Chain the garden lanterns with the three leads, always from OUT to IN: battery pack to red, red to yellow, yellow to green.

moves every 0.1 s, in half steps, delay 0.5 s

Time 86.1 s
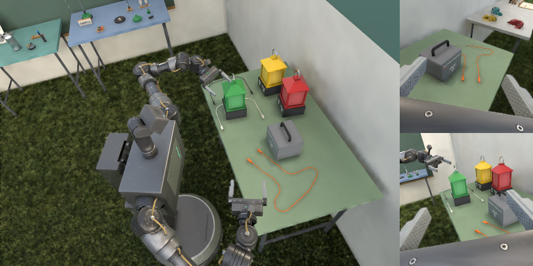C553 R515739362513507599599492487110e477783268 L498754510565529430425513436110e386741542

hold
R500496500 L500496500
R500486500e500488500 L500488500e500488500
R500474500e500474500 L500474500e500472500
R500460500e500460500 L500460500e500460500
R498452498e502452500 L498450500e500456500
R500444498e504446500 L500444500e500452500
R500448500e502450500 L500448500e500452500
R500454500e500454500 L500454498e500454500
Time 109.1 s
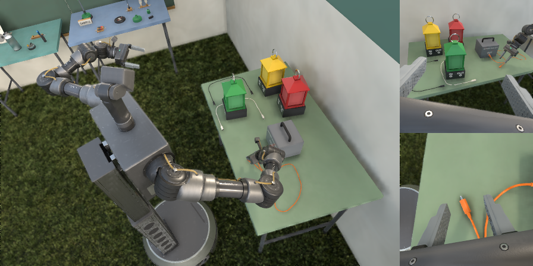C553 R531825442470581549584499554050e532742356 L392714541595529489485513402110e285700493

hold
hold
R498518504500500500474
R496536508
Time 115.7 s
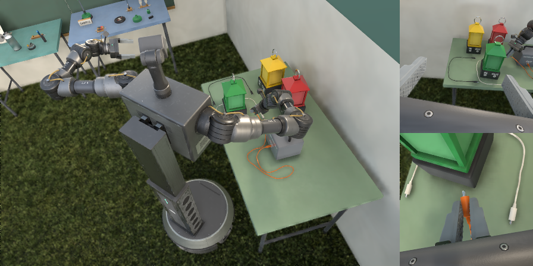C553 R541813517459579545581508558011e577741426 L377714565593529522519513403110e293700484

R520502516502538508500
R520504514502538508500
R522504516502538510500
R522506514502540510500
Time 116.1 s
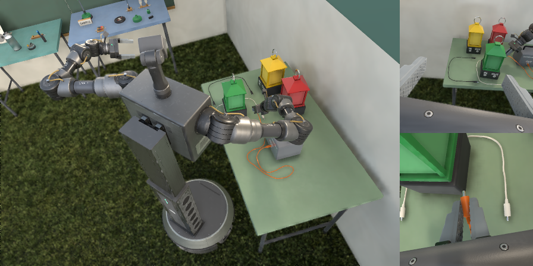C553 R546814520469576558594514531011e576745421 L377714565593529522519513403110e293700484

R522504516504540510500
R522504514504538508500
R522504512502538508500
R522504514502538510500
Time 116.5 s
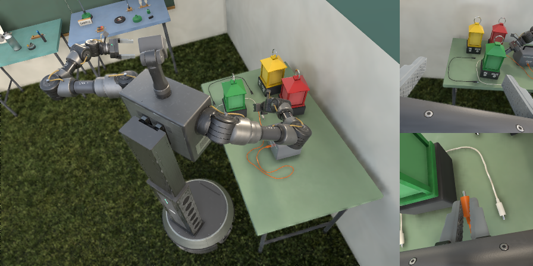C553 R550815523481573565598520506011e575749418 L377714565593529522519513403110e293700484

R520506514502538510500
R522506514502538510500
R522506512502538508500
R524504510502540508500
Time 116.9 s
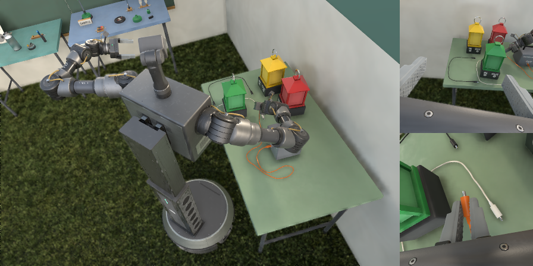C553 R554816526495571570594527480011e572753417 L377714565593529522519513403110e293700484

R522504510502540508500
R520506512502538510500
R522506512502538510500
R524504512502538510500
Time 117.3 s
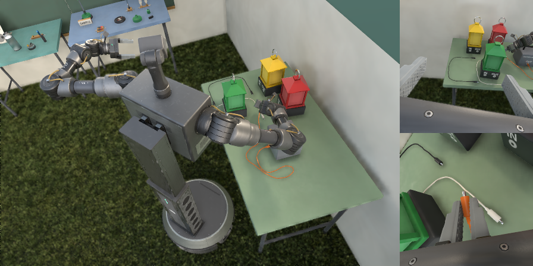C553 R558817529506570571586533460011e570757418 L377714565593529522519513403110e293700484

R522506510502540508500
R522506510502540508500
R522506508502540510500
R520504510502538510500
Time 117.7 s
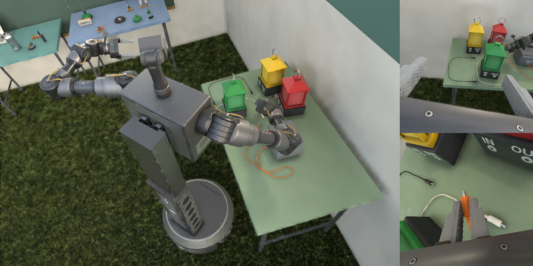C553 R563818531521570568569539439011e566761420 L377714565593529522519513403110e293700484

R520506510502538510500
R520508512502538508500
R522520518504538506500
R522532526506538504500
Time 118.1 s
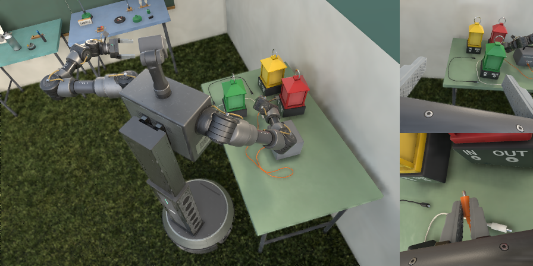C553 R568819533535571561545544422011e562765425 L377714565593529522519513403110e293700484

R520540530506532500500
R516544532506522498500
R516542530504512498500
R512534522
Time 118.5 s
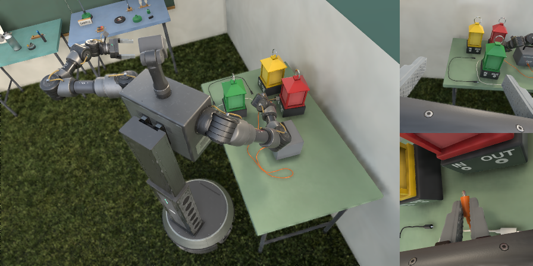C553 R571821535544573553524547415011e556768431 L377714565593529522519513403110e293700484

R508520512
hold
hold
R500498500
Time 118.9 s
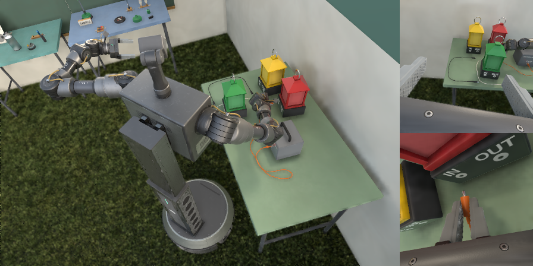C553 R575830541553571547509550414011e550769441 L377714565593529522519513403110e293700484

hold
R506500502
R516502506
R522502506
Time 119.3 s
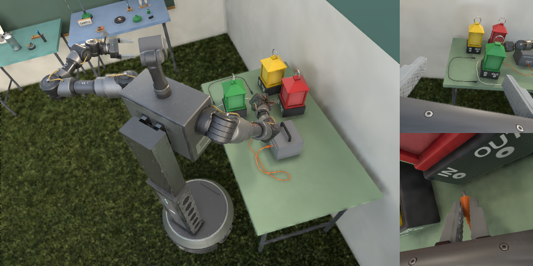C553 R576833543553571547509550414011e548768444 L377714565593529522519513403110e293700484

R524500506498500502500
R520500504
R518500504
R514500502
R514500502
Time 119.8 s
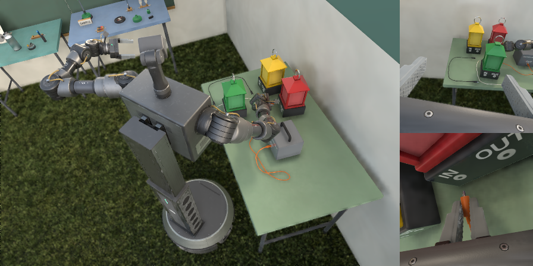C553 R578833544553571547509550414011e548768445 L377714565593529522519513403110e293700484

R514500502
R518500502
R522500502
R528502504502502498500
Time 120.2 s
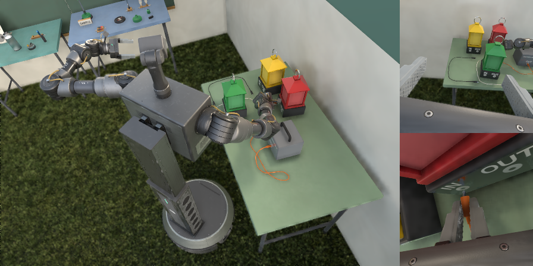C553 R582833544552571546509550414011e549767446 L377714565593529522519513403110e293700484

R526502504
hold
hold
R516500500500500502500 L508500502
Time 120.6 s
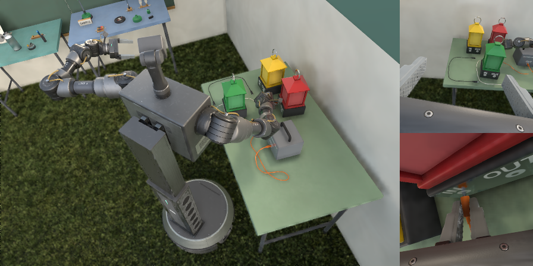C553 R583833545551572546509549413011e549766447 L376714565593529522519513403110e293700484

R512498498500496508500
R510498498500494510500
R510498500500496508500 L502498500
R516500500
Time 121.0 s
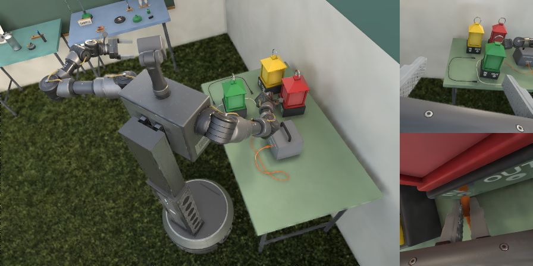C553 R583833545551572547509550414011e549766447 L376714565593529522519513403110e293700484

R524500502
R526500502502504494500
R528500502502508490500
R526500500502510486500
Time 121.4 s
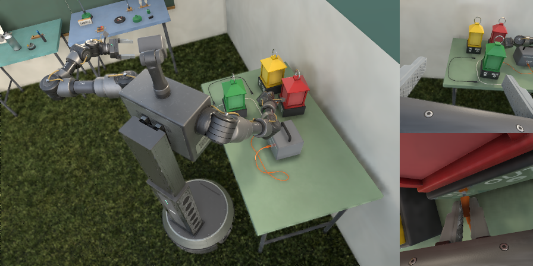C553 R583833545544576548509550414011e550765446 L377714565593529522519513403110e293700484

R524500500502510484500
hold
R522500498502506492500
hold
